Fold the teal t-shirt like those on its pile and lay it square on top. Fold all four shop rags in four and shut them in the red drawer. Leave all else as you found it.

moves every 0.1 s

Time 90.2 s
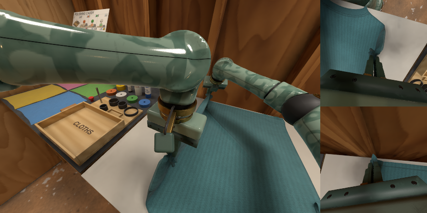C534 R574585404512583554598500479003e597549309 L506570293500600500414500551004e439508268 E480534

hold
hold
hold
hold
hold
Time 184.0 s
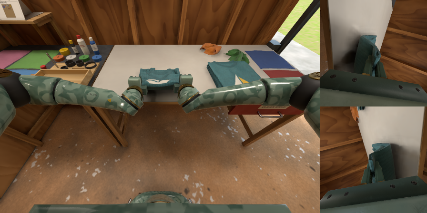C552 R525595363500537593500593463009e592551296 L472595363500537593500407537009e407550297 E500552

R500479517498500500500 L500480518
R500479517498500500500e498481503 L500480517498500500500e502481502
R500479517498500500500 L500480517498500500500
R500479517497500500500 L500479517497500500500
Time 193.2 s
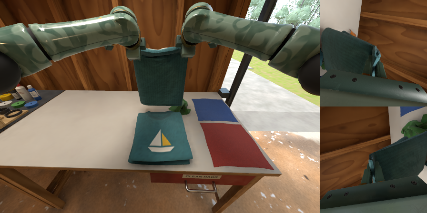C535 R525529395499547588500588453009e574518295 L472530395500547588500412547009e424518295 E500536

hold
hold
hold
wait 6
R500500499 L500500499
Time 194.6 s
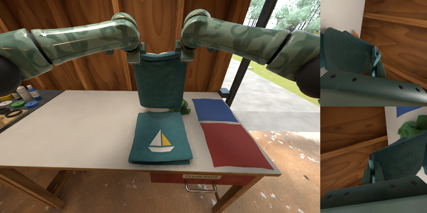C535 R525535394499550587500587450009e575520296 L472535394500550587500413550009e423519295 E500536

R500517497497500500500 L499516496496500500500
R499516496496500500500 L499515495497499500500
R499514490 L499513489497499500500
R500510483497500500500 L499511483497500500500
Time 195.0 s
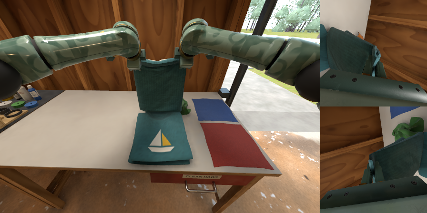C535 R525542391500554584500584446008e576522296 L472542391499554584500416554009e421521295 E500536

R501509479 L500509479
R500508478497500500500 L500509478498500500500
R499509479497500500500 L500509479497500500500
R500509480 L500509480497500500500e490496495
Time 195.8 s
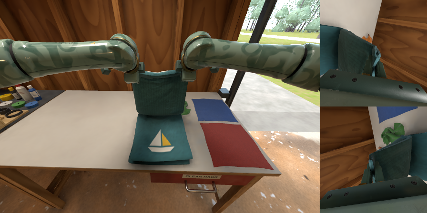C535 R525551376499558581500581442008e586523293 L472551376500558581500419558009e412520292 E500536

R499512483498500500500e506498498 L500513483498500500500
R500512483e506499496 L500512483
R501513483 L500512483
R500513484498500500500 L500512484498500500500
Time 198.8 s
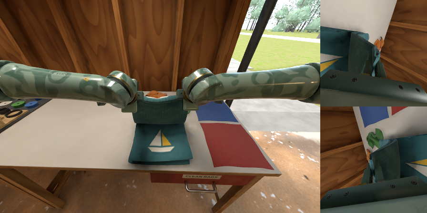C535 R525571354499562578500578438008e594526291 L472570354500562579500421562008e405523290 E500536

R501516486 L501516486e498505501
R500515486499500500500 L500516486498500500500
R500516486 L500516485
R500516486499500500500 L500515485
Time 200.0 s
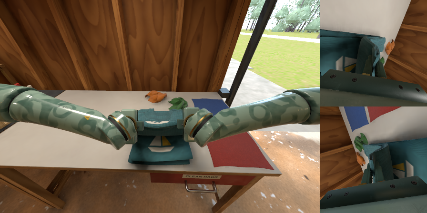C535 R525591337499565576500576435008e595534292 L472591337500565576500424565008e405531292 E500536

R500517486499500500500 L501517486499500500500
R501517486 L500516486
R501517486498500500500 L500516486498500500500
R500516487e497506502 L500516486
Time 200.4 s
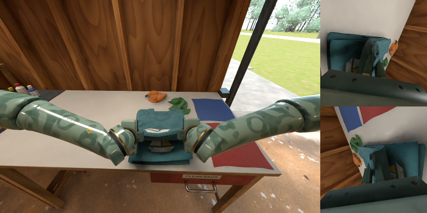C535 R525598332499566575500575434008e594538293 L473598332500566575500425566008e406535294 E500536

R500516487e495506503 L500516486
R500516487499500500500 L500516486499500500500e505509503
R500516488 L500516488498500500500e505507503
R500514489498500500500 L500514490498500500500
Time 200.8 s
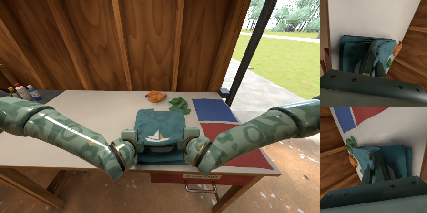C535 R525605327499567574500574433008e592541294 L473605326500567574500426567008e408539295 E500536

R501515490 L500514490498500500500
R500514491498500500500 L500514490498500500500
R500515490498500500500 L500515490498500500500
R500513491 L501513491498500500500
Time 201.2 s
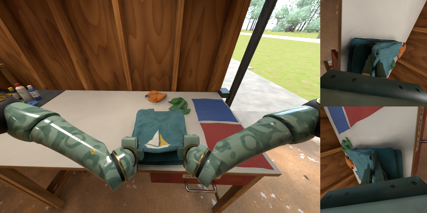C535 R525611323499569573500573431008e591545295 L473611323500569573500427569008e409543296 E500536

R500509494499500500500 L501508494
R500503497 L500503497
hold
hold
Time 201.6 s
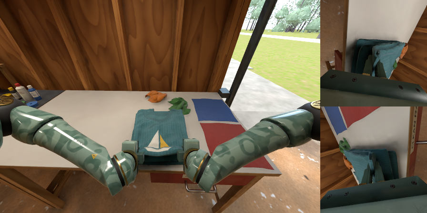C535 R525613321499569572500572431008e591547295 L473613321500569572500428569008e409545296 E500536

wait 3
R500500500
hold
hold
R501500500
hold
R500501499501500500500 L500501499501499500500
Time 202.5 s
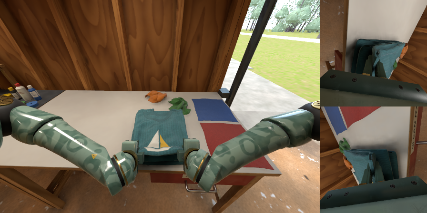C535 R526613322499569572500572431008e591547295 L473613321500569572500428569008e409545296 E500536

R500503498502500500500 L500503497503499500500
R500505496504500500500 L500504496504500500500
R500506496505500500500 L500505495504500500500
R500504497 L500504496503500500500
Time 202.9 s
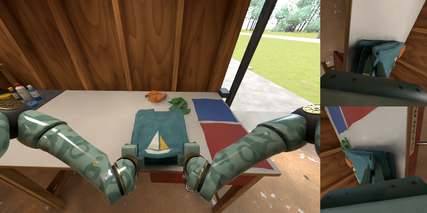C535 R526615320499566576500576434008e590550296 L473615320499565576500424565009e411548297 E500536

R500502498502501500500
hold
hold
hold
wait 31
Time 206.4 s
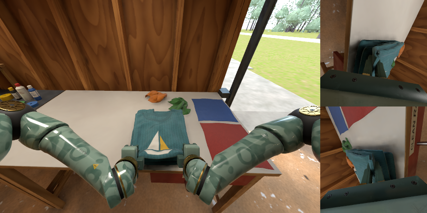C535 R526616320500564577500577436009e589552296 L473615320499564577500423564009e411549297 E500536

R500498501500500500508 L500499501500500499510
R500496503500500500524 L500497503500500499524
R500495504 L500497503499500500500
R500497504499500500500 L500498502498500501500
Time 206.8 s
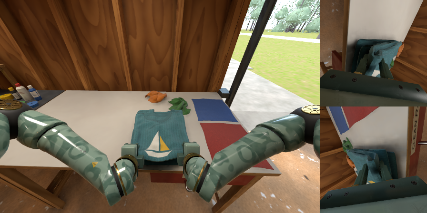C535 R526614321500564577500577436033e590551296 L473614321500564577500423564032e411548297 E500536

R500497497496500500500 L500499497496500500500
R500498488493500500500 L499500489493500500500
R500499482492500500500e500491500 L499500482491500500500
R500499482492500500500 L500499481491500500500
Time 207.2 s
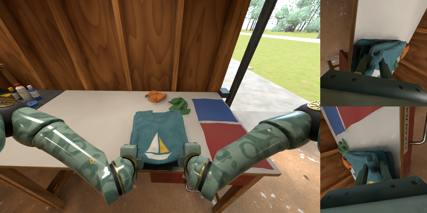C535 R526614316500571570500570429033e590548296 L473614316500571570500430571033e410546297 E500536

R500500482492500500500 L500499482492500500500
R500500483491500500500 L500500483492500500500
R500500482491500500500 L500500483492500500500
R501499484491500500508 L499498484491500500508
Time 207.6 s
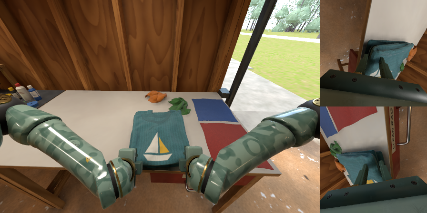C535 R526614309500579561500561421033e591546296 L473614309500579561500439579033e410544296 E500536

R507493490488500499500 L492493490488500500500
R514486498485500499507 L486487498485500501508
R517483502484500500500 L483484502484500501500
R518483502483500500507 L483483503483500500508
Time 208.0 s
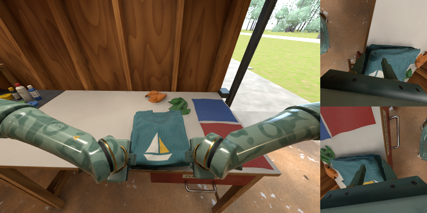C535 R531609308500590543500543410055e599540291 L467609308499590543500457590055e401537292 E500536

R518482502483500500500 L482482502483500500500
R519482503484500500500 L480482503484500500500
R525484509487500501500 L475484509487500500500
R532486516490500500500 L469487516490500500500
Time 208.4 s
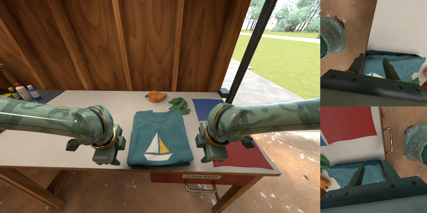C535 R541602311500597523500523403055e609535284 L458602310500597523499477597055e390533284 E500536

R536488519491500500500 L466488520492500501500
R537487520492500500500 L464488521492500501500
R537487520493500500500 L464488520492500501500
R535489518493500499500 L467489518493500501500
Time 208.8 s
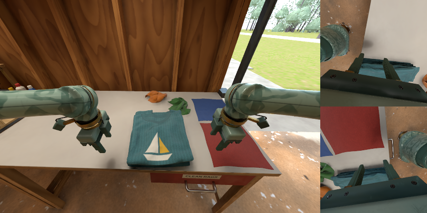C535 R556597319499599512500512401055e617535276 L443597318500599511500489599055e382533276 E500536

R522493511 L479493512496500501500
R509497504498500499500 L492497505
L499499500
hold
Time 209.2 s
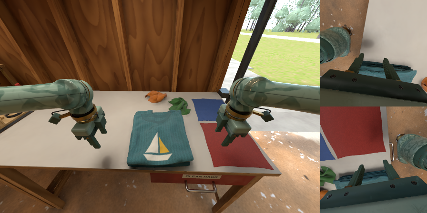C535 R560596321500600508500508400055e618534274 L440596321500600509500491600055e381533275 E500536

hold
B501495500
B502485499
B503474498
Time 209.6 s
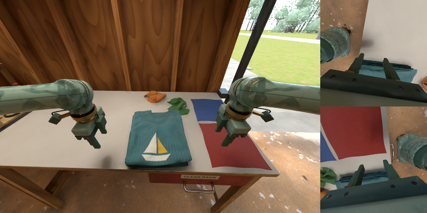C535 R560596321501600508500508400055e619534274 L440596321500600509500491600055e382533275 E500536

B505464498
B506455497
B507447497
B508440497
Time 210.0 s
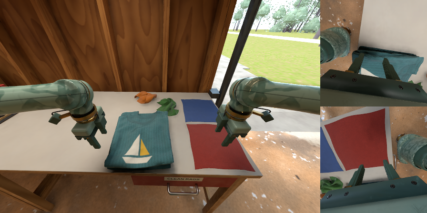C535 R560596321500600508500508400055e615534274 L440596321500600509500491600055e378533274 E500536

B509436497
B509434496
B509432495
B509433496
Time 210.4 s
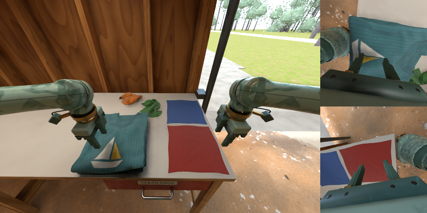C535 R560596321500600508500508400055e618534274 L440596321500600509500491600055e381533275 E500536

B508435496
B508440496
B507446497
B506454497
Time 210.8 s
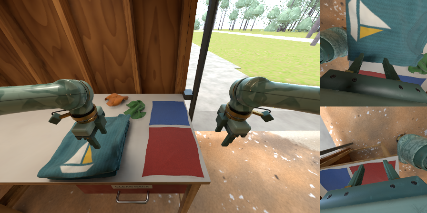C535 R560596321500600508500508400055e615534274 L440596321500600509500491600055e378533274 E500536

B505463498
B504473498
B502484499
hold
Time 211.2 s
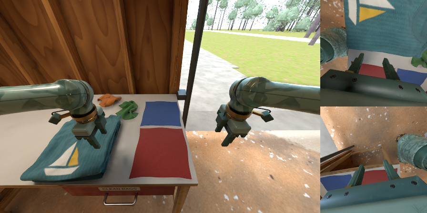C535 R559596321500600508500508400055e617534274 L439596320500600509500491600055e380533275 E500536

hold
hold
hold
hold
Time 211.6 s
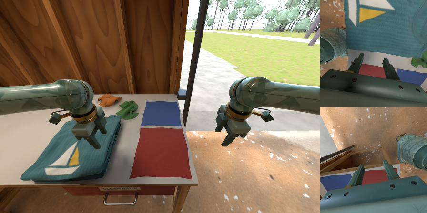C535 R560596321500600508500508400055e618534274 L440596321500600509500491600055e381533275 E500536

hold
hold
R489503511 L511504511
R478507523499500500500 L523508523499500500500
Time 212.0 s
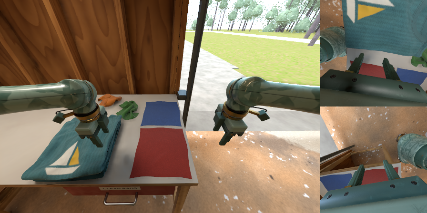C535 R557597325500600509500509400055e616535277 L443597324500600509500491600055e382533277 E500536

R472510531 L529511531498500500500
R472510531499500500500 L528510531
R472509529499500500500 L528509529499500500500
R472509528499500501497 L529509528499500500497
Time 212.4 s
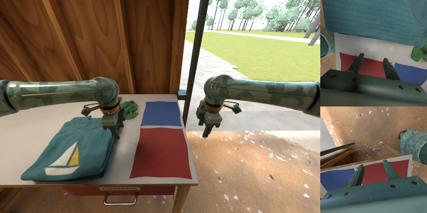C535 R546601337501600506500506400055e603536288 L454601336499600506500494600055e396535289 E500536

R472510529500500501497 L529510529
R472509530500500500500 L529510530500500499500
R471509529500500500500 L528509530500500499500
R471509529 L528510529499500500500
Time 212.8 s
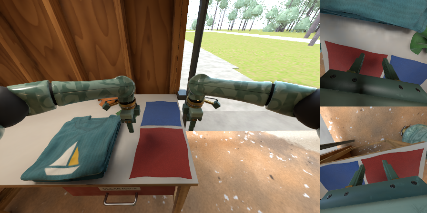C535 R534605349501600504500504400052e588540296 L466605349500600504499496600052e412539297 E500536

R472509529499500501500 L528510529
R475509527 L527509528500500500500
R483505517 L517506518
R493501507
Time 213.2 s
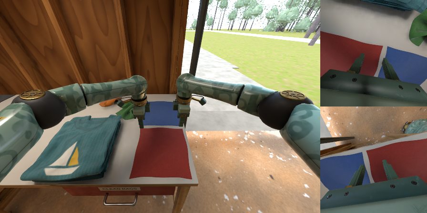C535 R525608358500600503500503400052e572544301 L475608358500600503499497600052e428544301 E500536

hold
hold
R502516501498500500500 L499515504498500500500
R504533503496500500500 L499531507496500500500
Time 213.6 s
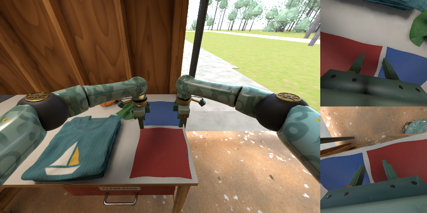C535 R526612359500600501500501400052e571546302 L474612359500600501499499600052e430546302 E500536

R505542504495500500500 L499540509494500500500
R505537504495500500500 L498537509495500500500
R503525502 L499526504
R501514500 L500514501
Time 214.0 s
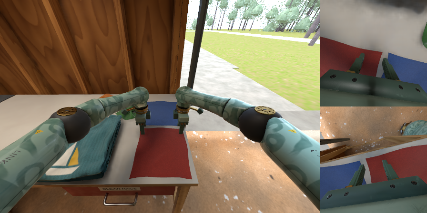C535 R527626360500600495500495400052e564556301 L474625361500600495500505600052e440557301 E500536

R500507499 L500507500
R500507499 L500507499500500500500
R500508500 L500508499
R500507500500500500496 L500508499500500500496
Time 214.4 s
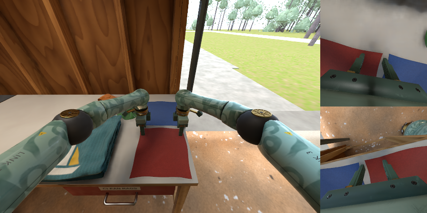C535 R528629360500600496500496400051e563558302 L474627362500600496500504600052e441558302 E500536

R500504500 L500509498
R500504498499500500495 L500509497498500500493
R500504497 L500508495498500500500
R500503496499500500492 L500508493498500500490
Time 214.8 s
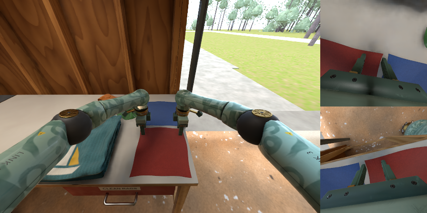C535 R527629360500600496500496400038e563558301 L474627362500600497499503600037e441558301 E500536

R500503495e504497500 L500508492498500500490
R500503496499500500497 L500508494498500500497
R500503496 L500508494
R500503496500500500496 L500508494499500500494
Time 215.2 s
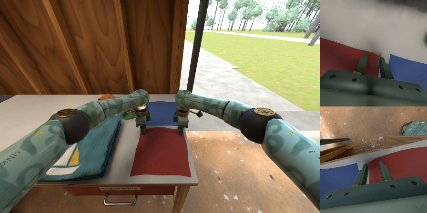C535 R527629359500600496500496400033e565557302 L474627361500600497499503600034e439558301 E500536

R500503495 L500508493e494499500
R500503496499500500495 L499508494499500500496
R500503497499500500500 L499508495
R500503498500500500496 L499508496499500500497
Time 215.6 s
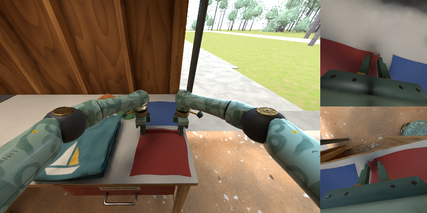C535 R527629357500600496501496400019e566557302 L474627359500600496499504600020e437556302 E500536

R500503497 L499508495
R500503497500500500496 L499508496500500500495
R500503496 L499508495
R500503497499500500496 L499508496499500500497
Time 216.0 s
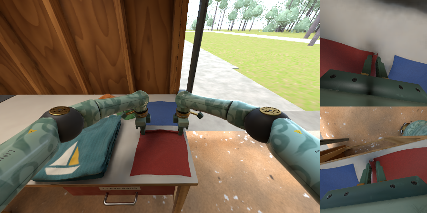C535 R527629356500600496500496400012e568556301 L474627358500600496499504600012e435556302 E500536

R500503497 L499508495
R500503497500500500494 L499508496499500500495
R500503497500500500494 L499508496
R500503498500500500495 L499508496500500500495
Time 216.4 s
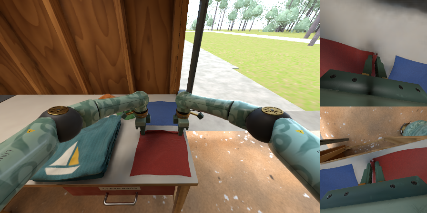C535 R527629355500600496501496400010e569556301 L474627357500600496499504600010e434556302 E500536

R500503498499500500495 L499507496500500500495
R500503498499500500495 L499507496499500500495
R500503498
R500503498500500500500
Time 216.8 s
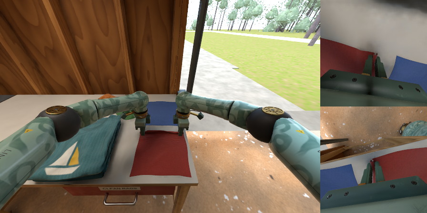C535 R527629355500600496501496400010e569556301 L474627357500600496499504600010e433556302 E500536

hold
hold
R500497497500500500500 L500502496500500500500
R500491496501500500500 L500496494501500500500
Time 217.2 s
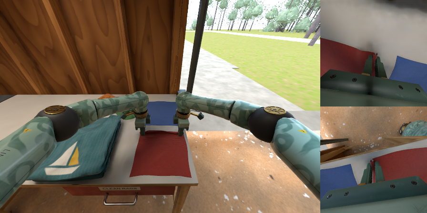C535 R527628354500600496501496400010e570556301 L474627356500600496499504600010e433555301 E500536

R501486495502500500500 L500491494502500499500
R501484494502500500500 L499486494502500499500
R500484494502500500500 L500485494502500500500
R500487495502500500500 L500487495
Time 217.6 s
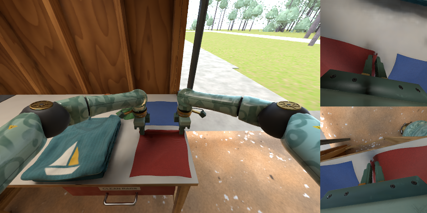C535 R527622352500600500501500400010e575551300 L474622353500600500499500600010e428552301 E500536

R500492497 L500492496501500500500
hold
hold
hold
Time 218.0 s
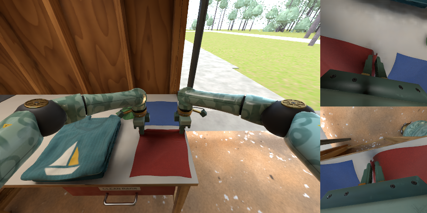C535 R527620351500600500501500400010e576550300 L474620353500600500499500600010e426550301 E500536

R500500499
hold
R500496496501500500500 L499496497501500500500
R500491492503500500500 L499491491503500500500
R499487488504500500500 L499486486504500500500
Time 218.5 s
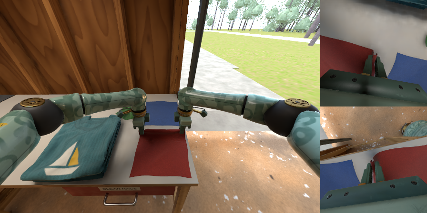C535 R527619350500600501501501400010e578549299 L474620352500600501499499600010e424548300 E500536

R499485487504500500500 L499485485504500500500
R499485487504500500500 L499486485504500500500
R500485487505500500500 L499486486504500500500e487484496
R500487485505500500500 L499486484505500500500
